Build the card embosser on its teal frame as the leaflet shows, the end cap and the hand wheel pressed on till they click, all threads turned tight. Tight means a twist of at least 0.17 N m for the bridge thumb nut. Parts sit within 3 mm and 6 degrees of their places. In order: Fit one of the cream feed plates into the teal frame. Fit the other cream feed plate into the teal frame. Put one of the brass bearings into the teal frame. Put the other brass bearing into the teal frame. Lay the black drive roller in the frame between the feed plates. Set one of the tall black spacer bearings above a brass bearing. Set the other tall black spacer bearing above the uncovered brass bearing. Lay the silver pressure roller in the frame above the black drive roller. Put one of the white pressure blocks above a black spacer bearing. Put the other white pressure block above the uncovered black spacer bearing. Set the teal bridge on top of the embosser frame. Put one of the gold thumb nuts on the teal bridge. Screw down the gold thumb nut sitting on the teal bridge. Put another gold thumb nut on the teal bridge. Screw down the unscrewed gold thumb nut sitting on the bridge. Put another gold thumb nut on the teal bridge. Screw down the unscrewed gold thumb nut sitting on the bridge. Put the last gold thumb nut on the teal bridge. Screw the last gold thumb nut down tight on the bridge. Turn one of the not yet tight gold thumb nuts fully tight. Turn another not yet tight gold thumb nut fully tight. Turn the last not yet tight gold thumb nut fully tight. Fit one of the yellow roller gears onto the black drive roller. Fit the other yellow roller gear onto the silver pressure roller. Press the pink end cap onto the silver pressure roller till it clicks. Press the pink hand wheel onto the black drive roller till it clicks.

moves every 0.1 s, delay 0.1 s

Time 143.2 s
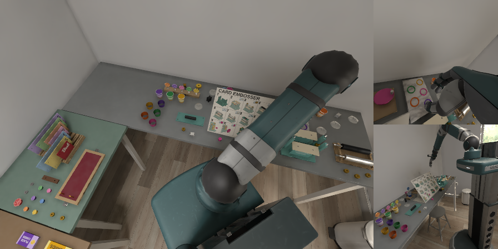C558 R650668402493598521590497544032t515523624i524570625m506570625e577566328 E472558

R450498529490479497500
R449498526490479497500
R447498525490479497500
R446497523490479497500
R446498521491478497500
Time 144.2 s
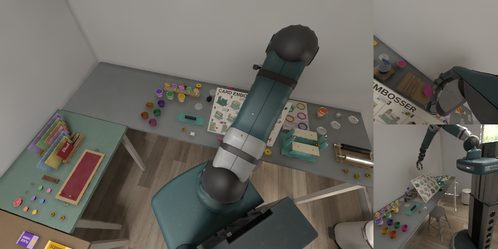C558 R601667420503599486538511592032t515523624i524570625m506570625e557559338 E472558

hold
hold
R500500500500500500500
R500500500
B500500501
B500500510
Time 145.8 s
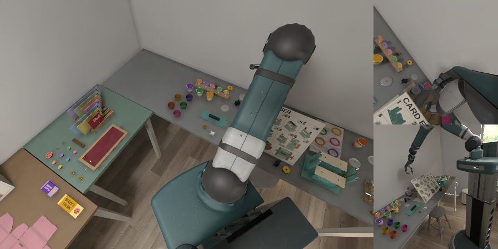C558 R600667421503599486537512592032t515523624i524570625m506570625e556559339 E472558

B529500501
B540500503
B549500505
B556500506
B562500506
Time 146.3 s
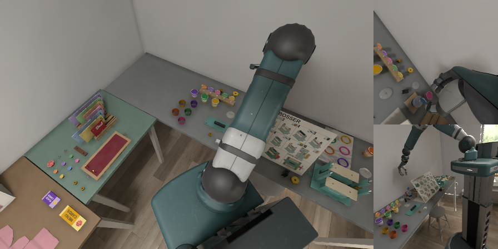C558 R599667421503599486537512592032t515523624i524570625m506570625e557559336 E472558

B566501506
B568501507
B568501505
B565500504
B560500504
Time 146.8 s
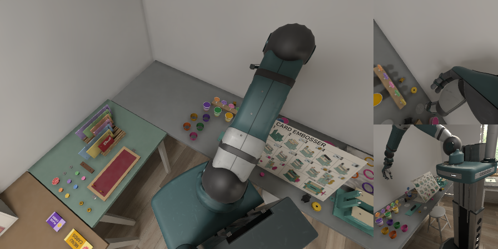C558 R600667421503599486537512592032t515523624i524570625m506570625e558559335 E472558

B553500505
B544500504
B535500503
R501499498 B524500502
B513500502
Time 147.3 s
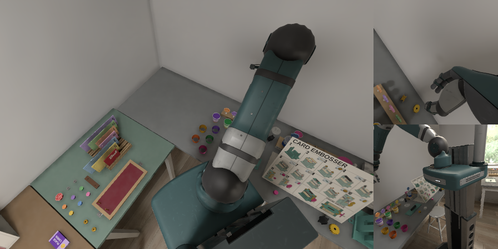C558 R600667421503599485537512592032t515523624i524570625m506570625e556559338 E472558

hold
hold
hold
hold
hold
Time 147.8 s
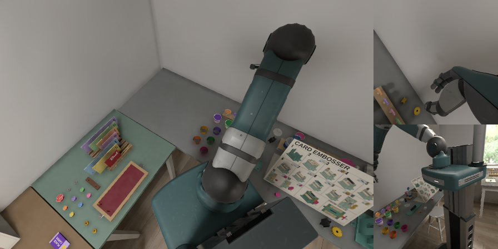C558 R600667421503599486537512592032t515523624i524570625m506570625e556559338 E472558

hold
hold
R500512499
R500527499
R501542499
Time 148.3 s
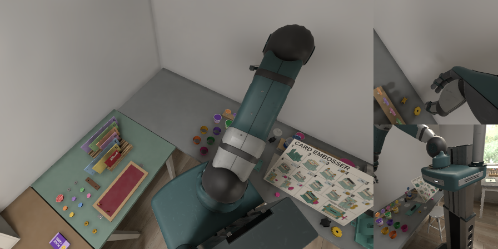C558 R600670421503599486537512592032t515523624i524570625m506570625e556559339 E472558

R502550499
R502554498
R501555498
R501554498501501500500
R501550498
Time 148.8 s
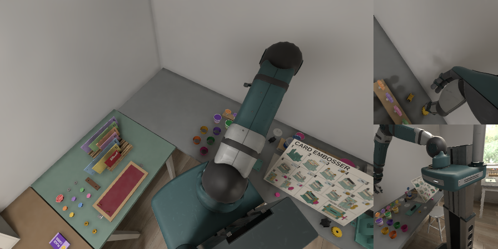C558 R600697420503599485537513592032t515523624i524570625m506570625e561574347 E472558

R501538498
R500523499
R500510500
hold
R500500500
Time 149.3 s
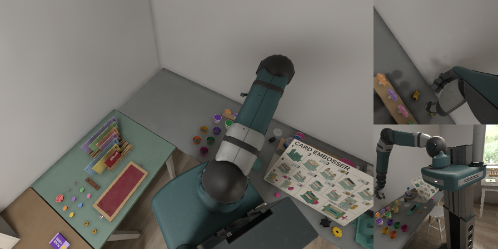C558 R601711419503599486538512592032t515523624i524570625m506570625e564587351 E472558

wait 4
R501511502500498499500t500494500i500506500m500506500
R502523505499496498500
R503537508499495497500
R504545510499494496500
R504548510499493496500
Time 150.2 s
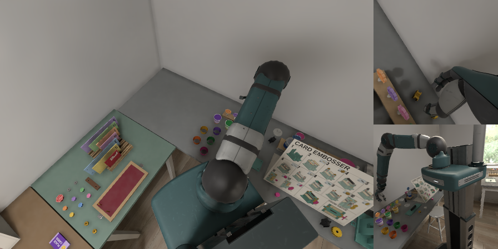C558 R602723422507599485533512594043t515518624i524576625m506576625e565601354 E472558

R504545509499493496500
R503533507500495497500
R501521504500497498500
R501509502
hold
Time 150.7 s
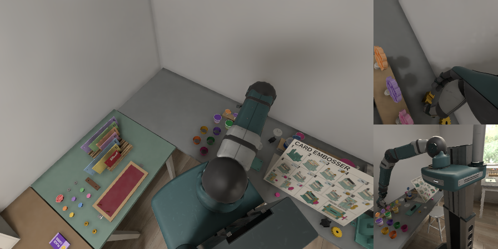C558 R604740425513598484525512596044t515518624i524576625m506576625e565617355 E472558

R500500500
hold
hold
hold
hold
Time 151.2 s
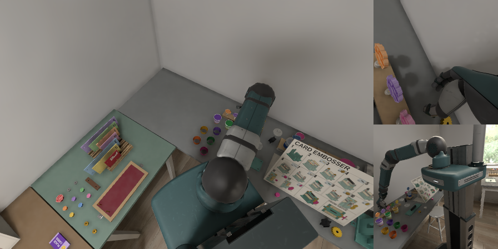C558 R604741426513598484525512596044t515518624i524576625m506576625e565618355 E472558

R504491498500501500500
R508482495
R512473493500502500500
R514470492500503500500
R512475494
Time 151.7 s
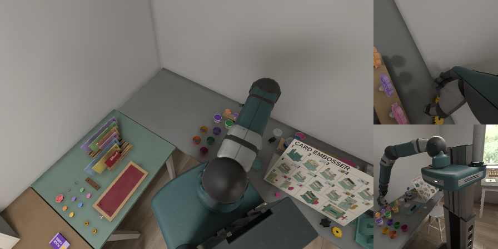C558 R607732424513598484527512596044t515518624i524576625m506576625e567612354 E472558

R508485495500502500500
R504493497
hold
hold
hold
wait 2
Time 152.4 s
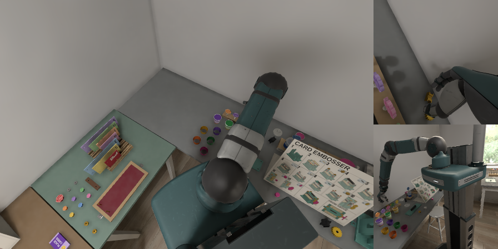C558 R610726422512598484529512595044t515518624i524576625m506576625e568604353 E472558

hold
R498484497500502501500t500504500i500499500
R496469492502505502500t501509499i499496500m500497500
R493468481505512505500t500504500i500498500m500499500
R488479470508519508500t501508499i500496500m500496500
R487490465510523509500t500497500i500499500m500499500
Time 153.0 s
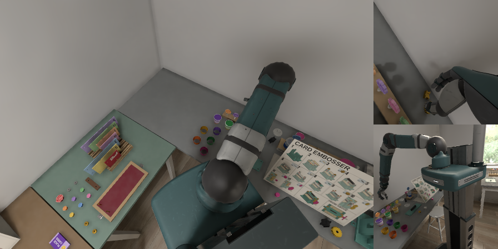C558 R608716416506599488541509591035t515524624i524574625m506575625e568593351 E472558

R488497467511524510500
R493500476511524510500i500501500
R500500486511523511500
R509501500511523511500
R517501513511522511500
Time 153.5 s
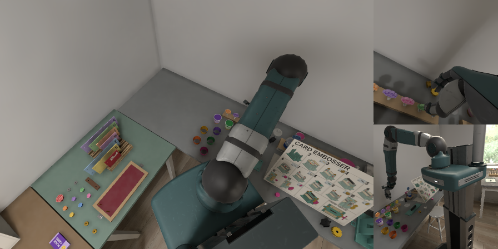C558 R604714405487599511575503567037t515521624i524573625m506574625e569583346 E472558

R526502527512522511500
R531504535512521511500
R531516535512519510500
R527529529510516508500
R518543519507511505500
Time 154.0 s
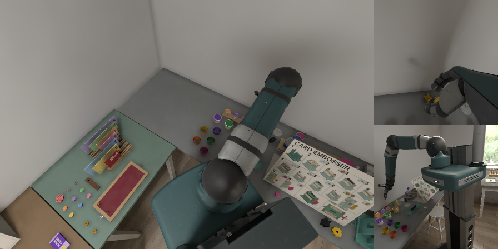C558 R617719421477590538593509535037t515521624i524573625m506574625e573595348 E472558

R510549509504506503500
R504543503
R502532500
R501518499
hold
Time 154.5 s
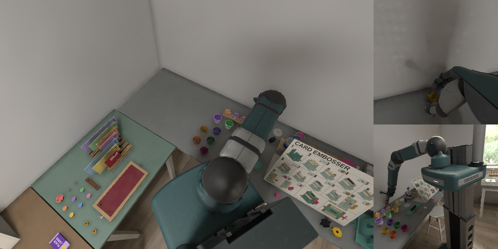C558 R620740425477587544595511528037t515521624i524573625m506574625e574622349 E472558

hold
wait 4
Ri498508500m498507500
hold
Ri498508500m498507500
Ri499505500m499505500
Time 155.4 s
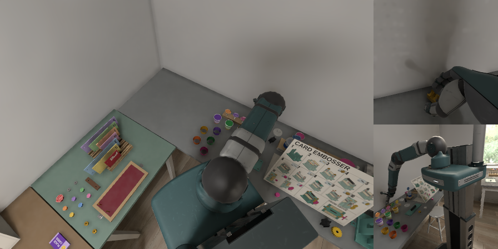C558 R621740425477587544595511528044t515521624i522580625m505580625e574622348 E472558

hold
hold
hold
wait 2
R500508500
R500515500
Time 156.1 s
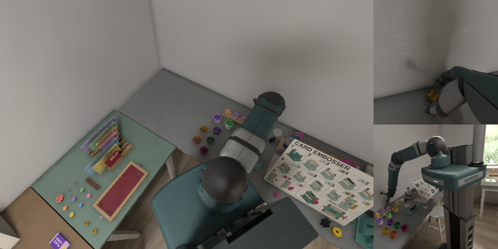C558 R621741426477587544595511529048t515520624i521584625m504584625e574624348 E472558

R500518500
R500514500
R500508500
hold
Rm500502501
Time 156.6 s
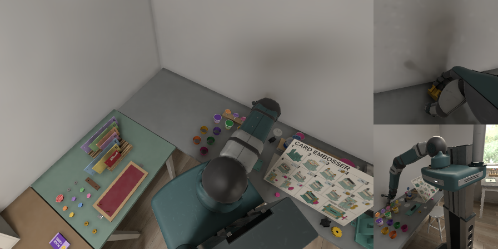C558 R621746426477587544595511529048t515520624i521584625m504583625e573630348 E472558

hold
Rt500503501i503495500m502495501
Rt500508501i503489500m502489501
Rt500503500i502489500m502488500
Rt500504500i500488500m500487500
Rt500501499i499500499m500500499
Rt500509498i499499499m500499499
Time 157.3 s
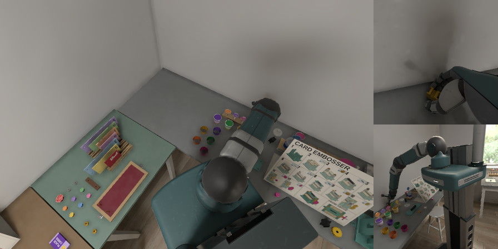C558 R621747425477587544595511529029t515526625i524570626m506569626e573630347 E472558

Rt501515497i499496499m500496498
Rt501516496i500493499m500493498
Rt499495502i501497501m500497501
Rt499494502i501502501m500501501
Rt500501500i500499500m500498500
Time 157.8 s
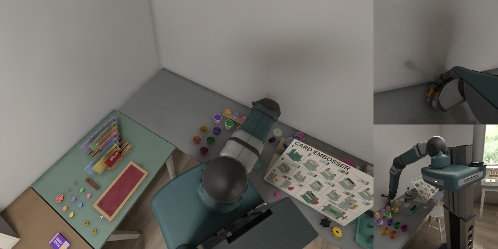C558 R621747426477587544595511529019t516534624i524568625m507567625e573630347 E472558

Rt500496500i500497500m500498500
hold
hold
Rt500502500i500497500m500497500
Ri500495500m500495500
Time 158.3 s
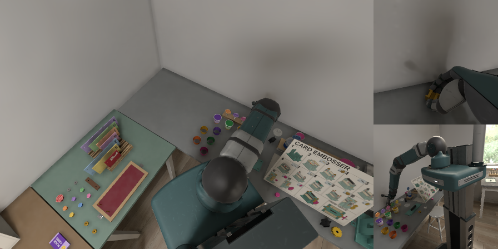C558 R621747426477587544595511529022t515529624i524566625m506566625e573630347 E472558

Ri500495500m500495500
Rt500499500i500499500m500499500
Rt500506499i499498499m500498499
Rt501513496i499495498m500496497
Rt501516495i499494498m499494497
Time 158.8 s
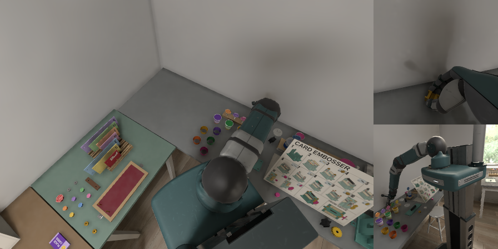C558 R621747426477587544595511529017t515530624i524562626m507563625e573630347 E472558

Ri499494498
Ri499493498m499493498
hold
Rm500492497
R500499499
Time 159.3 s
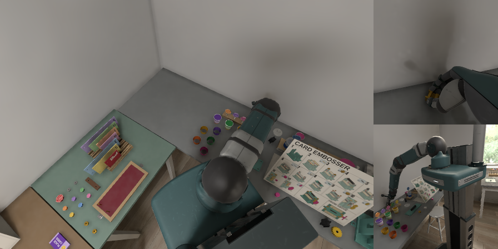C558 R621747426477587544595511529014t515533623i524562625m506562625e573630347 E472558

R500489500
R501475500
R500460500
R499450499
R493447497500499500500
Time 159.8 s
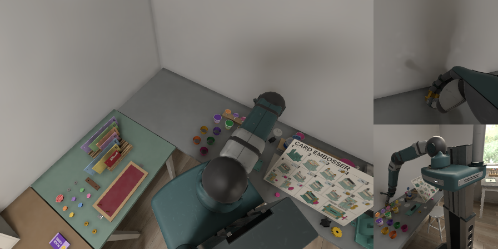C558 R621737425477587544595511528013t515533623i524561625m506562625e574620348 E472558

R484450492500498499500
R472461485500497499500
R462473479500496499500
R455486475500495499500
R453495473500494498500
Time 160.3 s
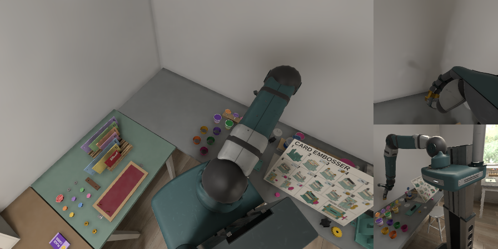C558 R608714418477587544594509533013t515533623i524561625m506562625e570589348 E472558

R453500470500494498500
R454500469501495498500
R455500467501495499500
R456501467500494499500
R457501466500494498500
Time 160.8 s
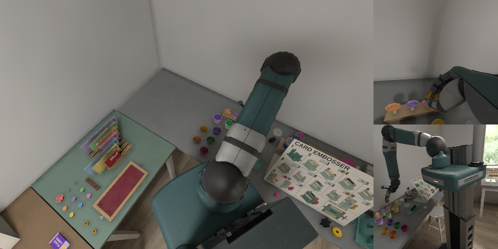C558 R585714401476587543591505542013t515533623i524561625m506562625e564581349 E472558

R459501464501495498500
R460500462501495499500
R462501461500495499500
R464503461500495498500
R466506459501495498500
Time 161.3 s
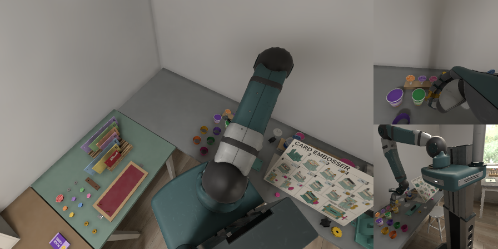C558 R566714383475588541587501550013t515533623i524561625m506562625e560581351 E472558

R469511458501496499500
R472518457
R477525459500499500500
R482531461
R485535462500501500500
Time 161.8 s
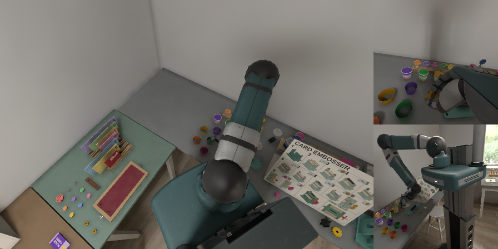C558 R551721360475588541584499555013t515533623i524561625m506562625e559598357 E472558

R487538463
R489538470500501500500
R492537478500501500500
R496529488
R499521495
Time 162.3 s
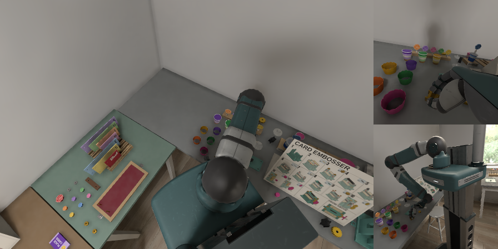C558 R544742343476588542585498553013t515533623i524561625m506562625e560633355 E472558

R501510500
R501503500
hold
hold
Rt501508498i499496499m500496499
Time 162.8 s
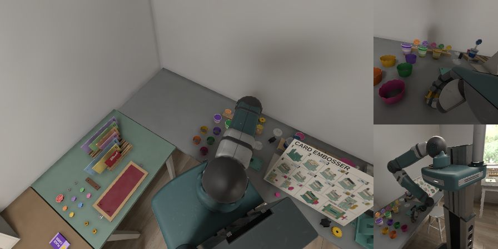C558 R545746342476588541585498553013t515533623i524561625m506562625e560635354 E472558

Rt500501500i500499500m500499500
Rt500498500i500502500m500502500
Rt500496500i500504500m500504500
Rt500494500i500507500m500507500
Rt500493501i500506500
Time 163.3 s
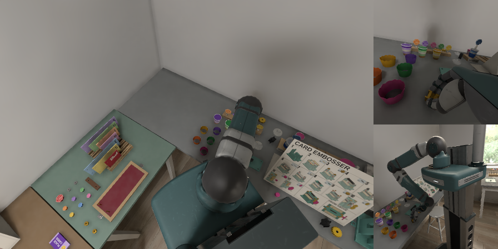C558 R545746342476588541585498553020t516530624i524565625m506565625e560635354 E472558

R500500500
hold
hold
hold
R500491500
R500483500
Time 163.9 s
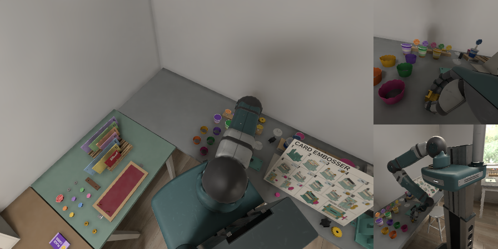C558 R545746342476588541585498553031t515524625i524570625m507570626e560635354 E472558

R500482500
R500486500
R500492500
hold
R500499500
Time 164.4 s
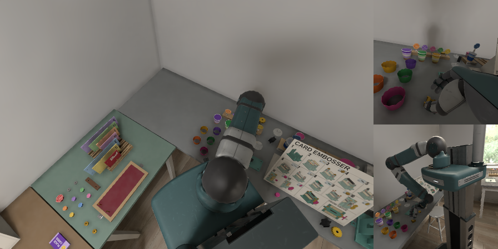C558 R545739342476588541585498553031t515524625i524570625m507570626e561629356 E472558

hold
hold
hold
R500503501503502501500t500499500i500501500m500501500
R499506501505504502500
R499506501505504502500
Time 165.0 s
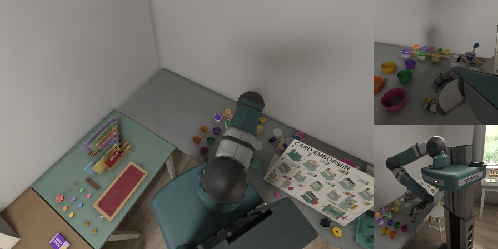C558 R545740343476586544586498551032t515523625i524570625m507570626e560630356 E472558

R499504501504502501500
R500502501502501501500
R500500500
hold
hold
hold
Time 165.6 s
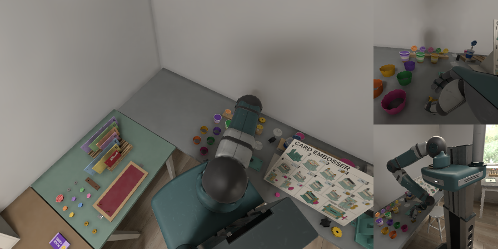C558 R544741343475584549587497549032t515523625i524571625m507571626e560634355 E472558

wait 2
R500508500
R500515499
R500517499
R500514499
R500508500
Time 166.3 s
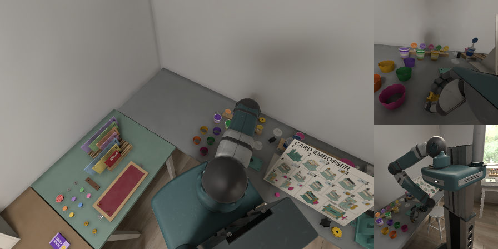C558 R544746343475584549587497549032t515523625i524571625m507571626e559638354 E472558

R500503500500500500500
hold
hold
Rt500506500i500495500m500495500
hold
Rt500506500i500494500m500495500
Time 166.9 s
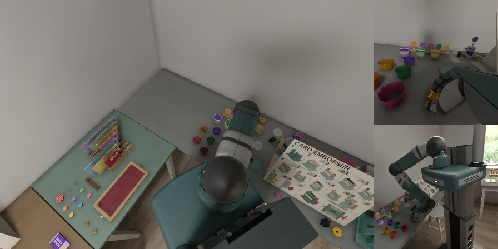C558 R544748343476584549587497549028t515526625i524568626m507569625e559640353 E472558

Rt500505500i500494500m499495500
Rt500505500i500494500m499495500
Rt499500500i500494500m499495500
Ri500499500m500494500
Rt500500499
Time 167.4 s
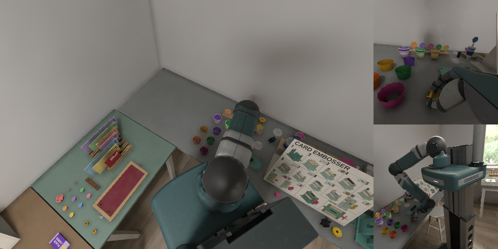C558 R544748343476584549587497548018t515529625i524562626m507564626e559639353 E472558

Rt501504499i499496499m500499499
Rt501511497i499493498m499498498
Rt501516496i499491498m499495498
Rt502519495i499490497m499493497
Rt502517495i498490497m499492497
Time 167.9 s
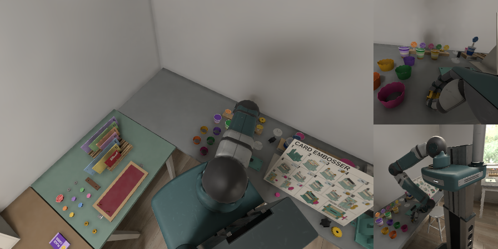C558 R544748343476584549587497549016t515531624i524561626m507563625e559639353 E472558

hold
hold
R502491506
R504481514500499500500
R506474519t502514496i499491497m500494498
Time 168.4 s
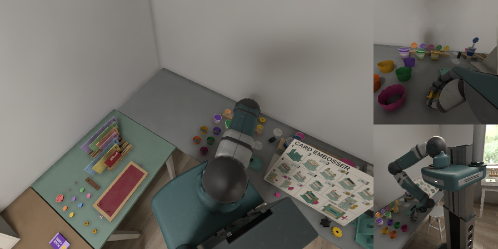C558 R545745345475584549587497549015t515531624i524561626m506562625e559638354 E472558

R507471520500499500500t502513496m500495498
R507470520t502514496m500494498
R507470521500499500500t502516495i498490497m500493497
R506470521t502517495
R506471521500499500500
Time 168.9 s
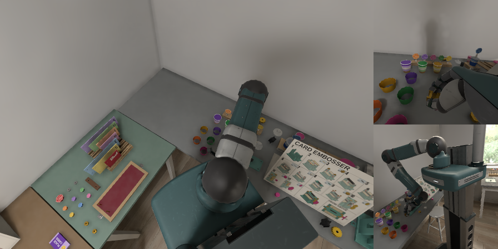C558 R549728357474584548586497550015t514531624i524560626m507562625e559613358 E472558

R507471521
R508471521
R510471520
R512472519501501500500
R516474518501503500500
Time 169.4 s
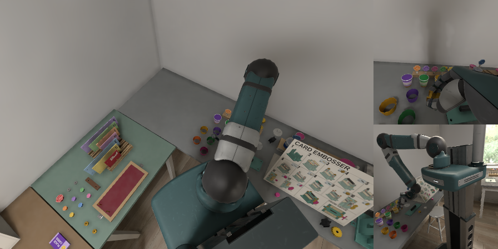C558 R553715366474584548586497551015t514531625i524560626m507562625e558594357 E472558

R521476517500504500500
R525479514500505500500
R529481511500506500500
R531484508500507500500
R533487505500507500500
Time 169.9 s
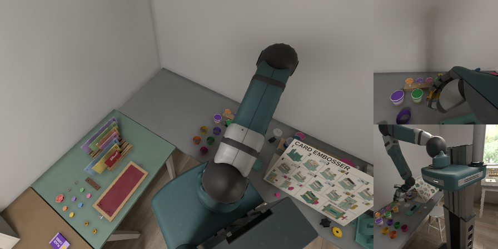C558 R566703374478583551590497543015t514531625i524560626m507562625e560577349 E472558

R534488502500508500500
R535488501500508500500t504517495
R535488500500508500500
R535489498500507500500
R535489497500507500500
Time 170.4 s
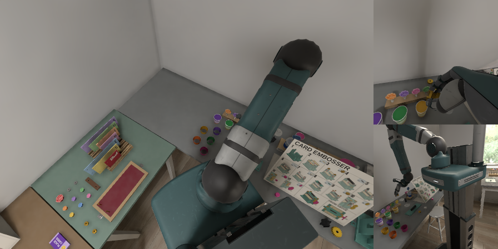C558 R585697375486583553596498529015t515531625i524560626m507562625e568567338 E472558

R535489496500507500500
R535489494500507500500
R535489493500507500500
R535489492500507500500
R535489491500507500500
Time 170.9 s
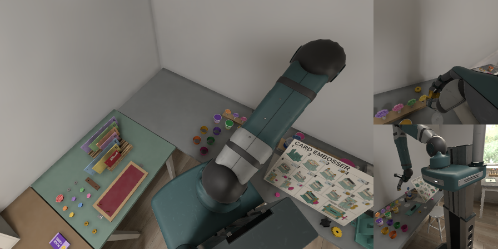C558 R604691373493583555599498516015t515531625i524560626m507562625e572562329 E472558

R534489490500507500500
R534489489500507500500
R533489487500507500500
R533490486500507500500
R533490486500507500500
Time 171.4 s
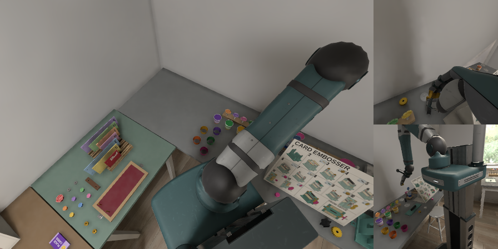C558 R620686368499583555600499505015t515531625i524560626m507562625e575559323 E472558

R533489485500507500500
R532490484500507500500
R532490483500507500500
R531490481500507500500
R530490481500506500500t502517495i498489496m499494498
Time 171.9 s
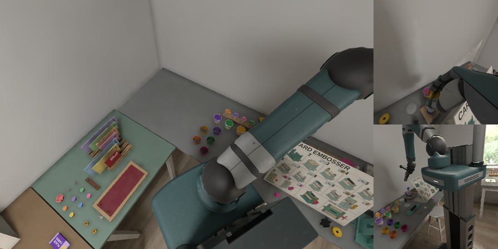C558 R638680359506583555600499491015t515531625i524560626m507562625e579556314 E472558

R530490480500506500500
R529490479500506500500
R529490478500506500500
R528491477500506500500
R527491477500506500500
